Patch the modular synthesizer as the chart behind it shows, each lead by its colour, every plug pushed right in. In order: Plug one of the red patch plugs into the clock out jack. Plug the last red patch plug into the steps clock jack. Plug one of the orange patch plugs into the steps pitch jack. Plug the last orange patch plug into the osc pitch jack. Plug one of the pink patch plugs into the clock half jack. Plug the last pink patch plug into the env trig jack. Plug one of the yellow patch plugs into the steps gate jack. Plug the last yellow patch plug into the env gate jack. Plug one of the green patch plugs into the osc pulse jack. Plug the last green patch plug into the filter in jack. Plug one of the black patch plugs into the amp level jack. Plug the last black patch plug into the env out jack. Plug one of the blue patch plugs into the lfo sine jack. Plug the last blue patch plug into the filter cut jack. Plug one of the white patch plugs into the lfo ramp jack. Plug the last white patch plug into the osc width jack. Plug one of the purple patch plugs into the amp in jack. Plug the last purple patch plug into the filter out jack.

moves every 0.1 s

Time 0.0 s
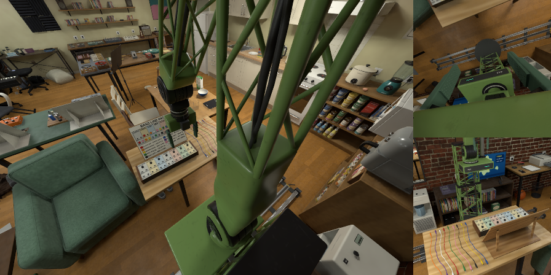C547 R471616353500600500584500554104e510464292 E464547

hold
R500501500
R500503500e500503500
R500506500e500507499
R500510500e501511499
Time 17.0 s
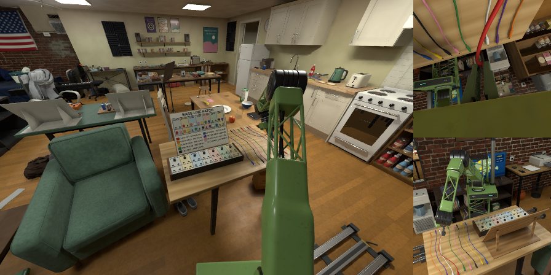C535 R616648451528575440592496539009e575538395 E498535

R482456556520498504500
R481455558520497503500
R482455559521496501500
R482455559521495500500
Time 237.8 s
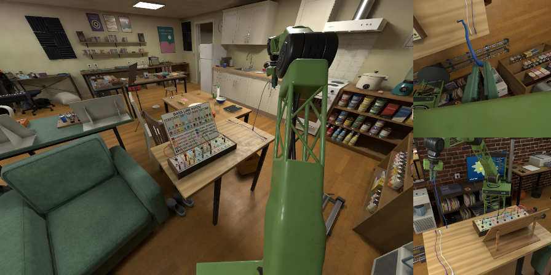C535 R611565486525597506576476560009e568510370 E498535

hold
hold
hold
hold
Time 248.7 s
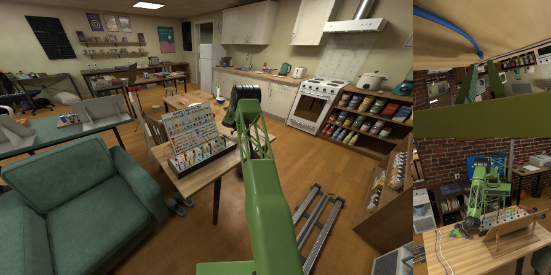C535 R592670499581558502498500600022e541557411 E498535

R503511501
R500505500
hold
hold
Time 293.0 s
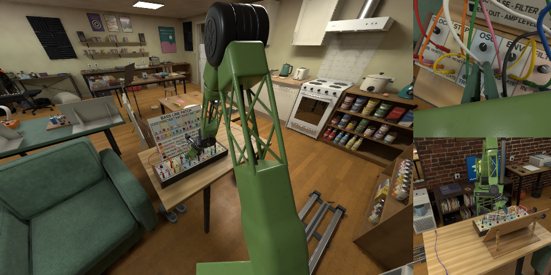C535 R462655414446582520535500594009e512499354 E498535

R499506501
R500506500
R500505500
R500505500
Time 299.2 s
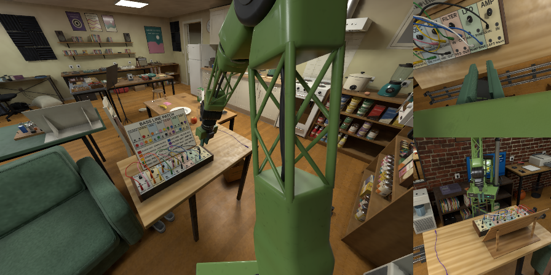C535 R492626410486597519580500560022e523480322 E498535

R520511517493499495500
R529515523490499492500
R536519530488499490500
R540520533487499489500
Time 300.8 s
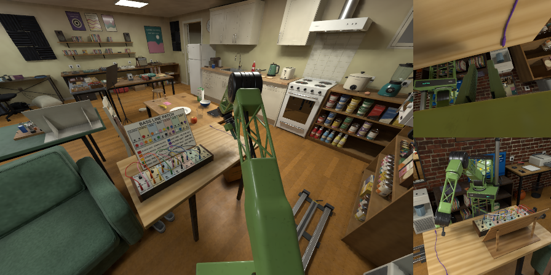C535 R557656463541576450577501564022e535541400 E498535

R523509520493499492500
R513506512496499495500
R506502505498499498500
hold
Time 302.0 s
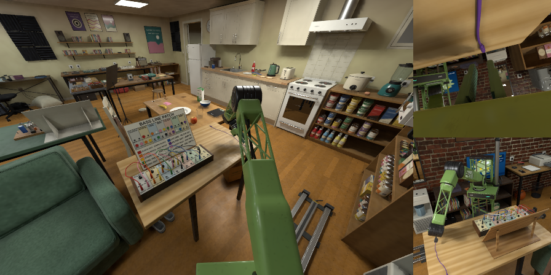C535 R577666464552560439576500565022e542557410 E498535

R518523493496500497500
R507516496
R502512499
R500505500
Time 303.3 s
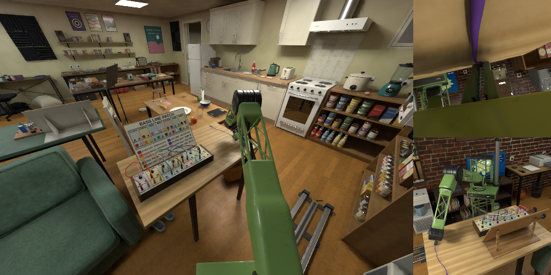C535 R579674463553558438576500565009e544563414 E498535

hold
R500496500
R500491500
R498482502
R495474506502499501500
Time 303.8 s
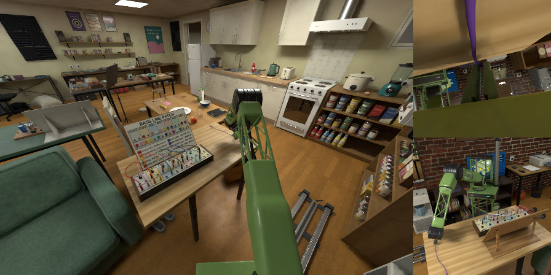C535 R579671463553558438576500565009e544560412 E498535

R487466516506499504500
R478461527510499506500
R472459537513499508500
R468458542514498509500
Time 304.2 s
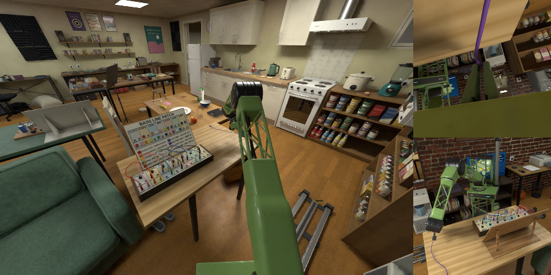C535 R570653474549570448575497566009e540551407 E498535

R466457545516498510500
R464457547517497510500
R465456547518497509500
R465456548519496507500
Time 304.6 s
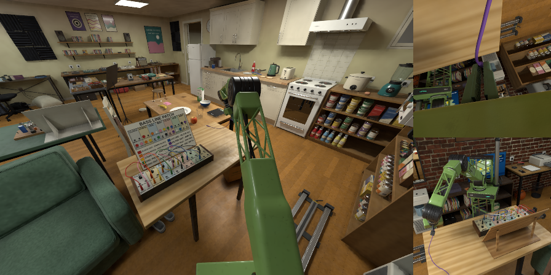C535 R555634494540586469573491567009e535546404 E498535

R465456549520496506500
R464454549520496506500
R466454549521495506500
R467454547521495505500
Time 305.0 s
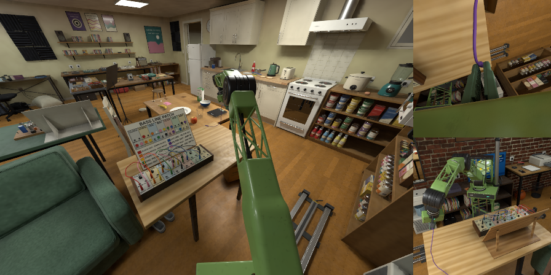C535 R540614515533594498571477567009e529544402 E498535

R471455541519495504500
R477457535517496504500
R483459526516497503500
R488461517513497502500
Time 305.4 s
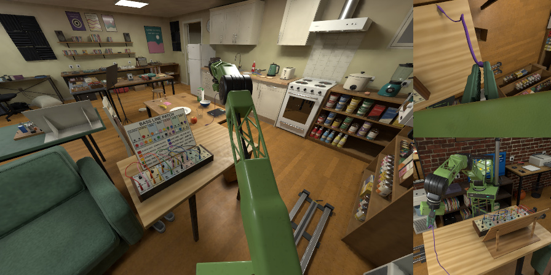C535 R530597529528594521569466564009e526543401 E498535

R495463508510498501500
R502468500508499501500
R508470490505500501500
R514471481502500501500
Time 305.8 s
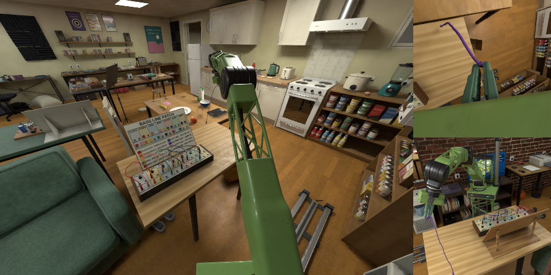C535 R530580531525590535568458560009e527533394 E498535

R520476473499501501500
R526479465496502501500
R531483458493502501500
R533488455491502501500
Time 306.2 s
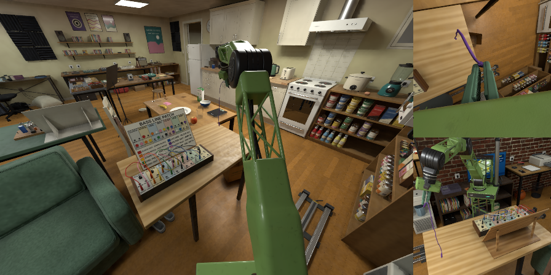C535 R540571516525592530569461561009e533519382 E498535

R532489454491503500500
R531491456491503500500
R528493461492503500500
R526494465493503500500
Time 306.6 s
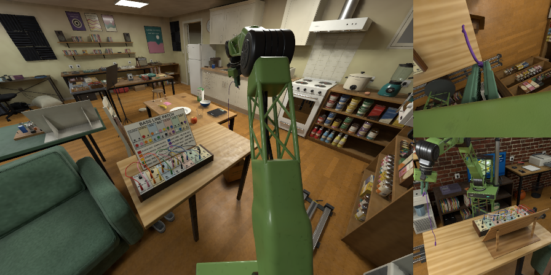C535 R553567497525595518572469562009e540508370 E498535

R521495470493502500500
R518496475494501500500
R515498481496501500500
R511498484497501500500
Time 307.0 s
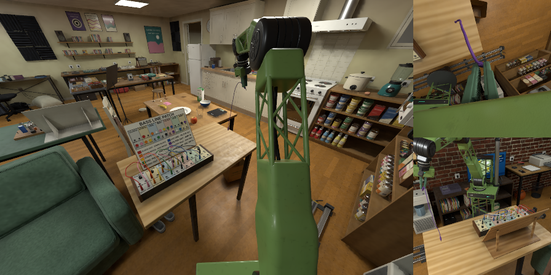C535 R562565486525596510574474563009e544503364 E498535

R507500489497501500500
R504500494
R502500498
hold
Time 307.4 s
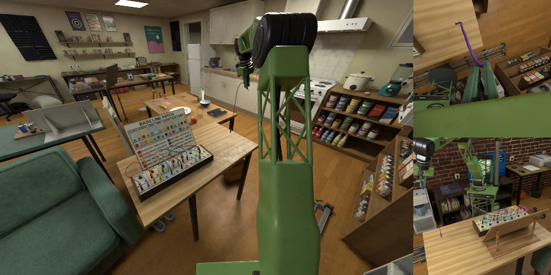C535 R564565482525596507574476563009e545501362 E498535

hold
hold
hold
hold
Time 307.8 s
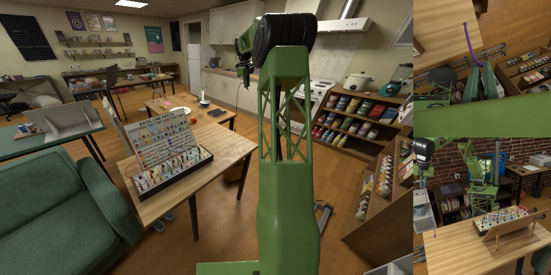C535 R564565482525596507574476563009e545502362 E498535

hold
hold
hold
hold
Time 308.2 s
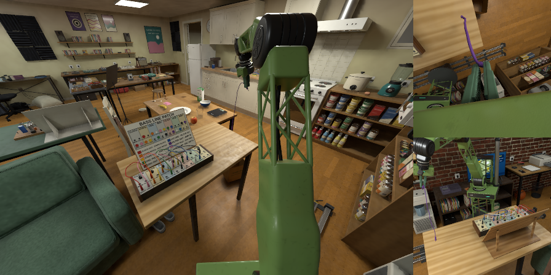C535 R564565482525596507574476563009e545502362 E498535

hold
hold
hold
R499507499
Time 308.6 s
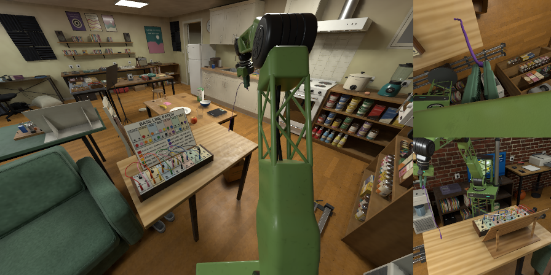C535 R564565482525596507574476563009e545502362 E498535

R498515498
R495527496
R491537493501500501500
R483543488502500503500
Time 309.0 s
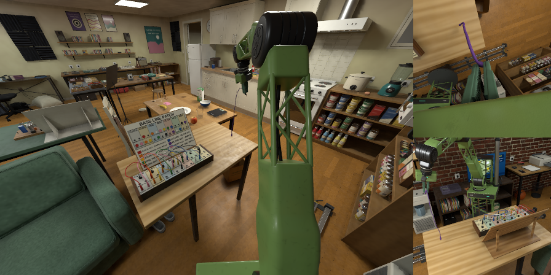C535 R562577481525596508574476562009e544501361 E498535

R476543484503499505500
R469542480504499507500
R465540477505499509500
R461537473506499511500
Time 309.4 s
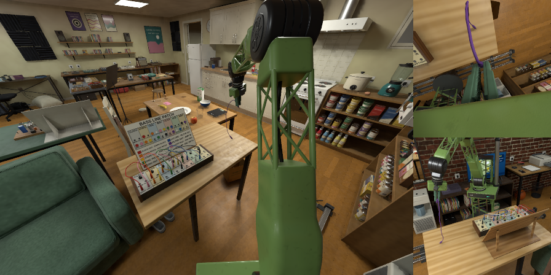C535 R549595472516598514576479562009e541496354 E498535

R458535472507499512500
R456534472507499512500
R455534472507499513500
R454534472508499513500
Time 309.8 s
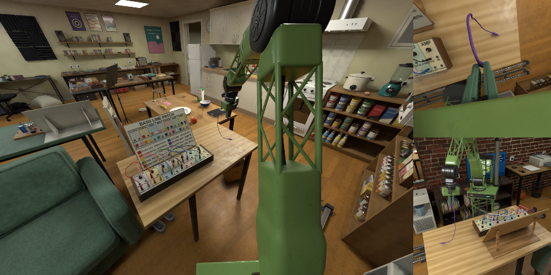C535 R530611460499597525578485561009e537491345 E498535

R456533473508499513500
R462528477507499512500
R468523482505499510500
R472520485505499508500
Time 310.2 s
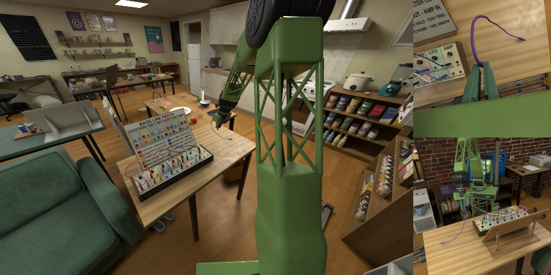C535 R513623450483592535579492560009e533489342 E498535

R477518487504499507500
R481514489503499506500
R483513491503499505500
R484514492503499505500
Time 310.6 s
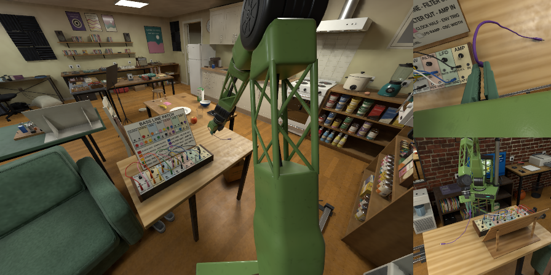C535 R504631445475588540579495561009e531489343 E498535

R486514492502499504500
R488513493502500504500
R487513492502500504500
R488514493502499503500
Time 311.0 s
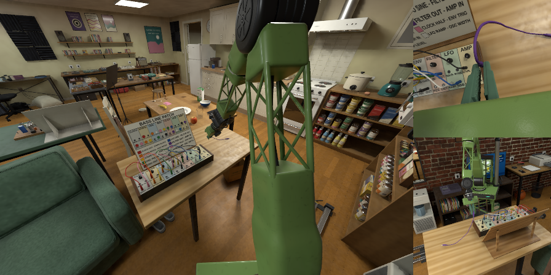C535 R498637442469585542579498561009e529491345 E498535

R488516494502499503500
R489518494502500503500
R489520494502500503500
R489522494502500503500
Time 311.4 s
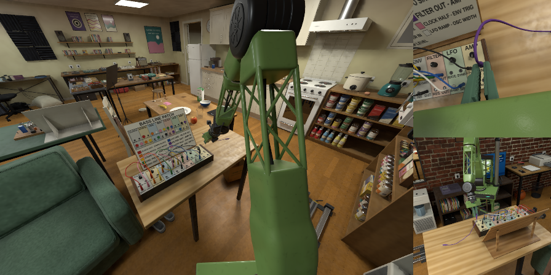C535 R493644439466583545579499562009e526494350 E498535

R492523496
R495522499
R498517500
R499510501
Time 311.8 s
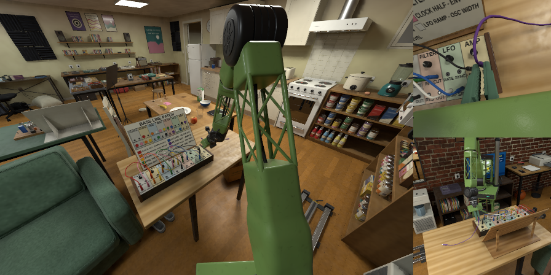C535 R491654438464582546579500562009e523499357 E498535

R500504500
hold
hold
hold
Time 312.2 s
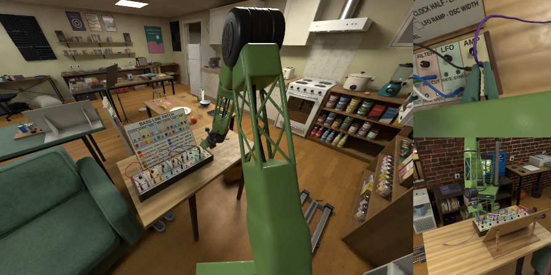C535 R490655438464582546579500562009e523500358 E498535

hold
hold
hold
R500502500
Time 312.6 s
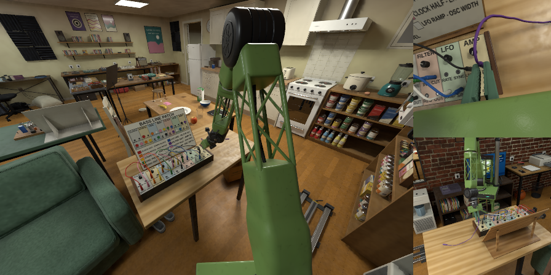C535 R490655438464582546579500562009e523500358 E498535

R500504500
R500505500
R500505500
R500505500
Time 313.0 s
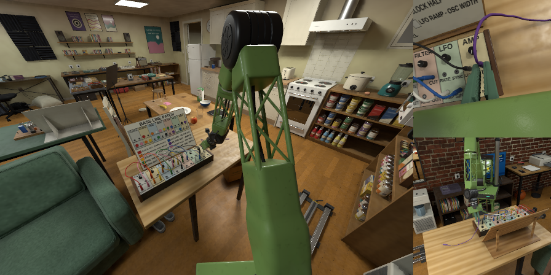C535 R490657438464582546579500562009e523501360 E498535

R500505500
R500505500
R500507500
R500508500
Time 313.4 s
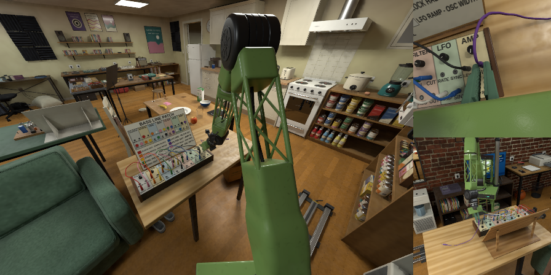C535 R490659438464581546579500562009e522502361 E498535

R500507500
R500508500
R500510500
R500508500
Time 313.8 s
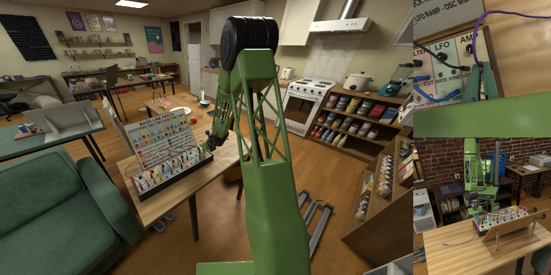C535 R490660438464581546579500562009e522504363 E498535

R500502500
R500500500
hold
R500500500500500500500
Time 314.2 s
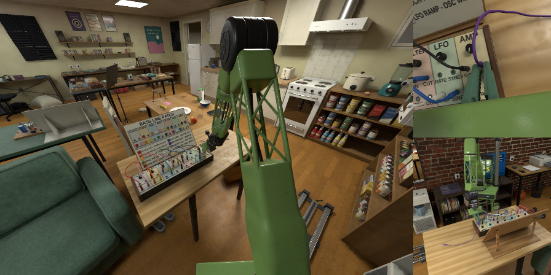C535 R490660438464581546579500562009e522503363 E498535

hold
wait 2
R500500499500500500510
hold
R500500500
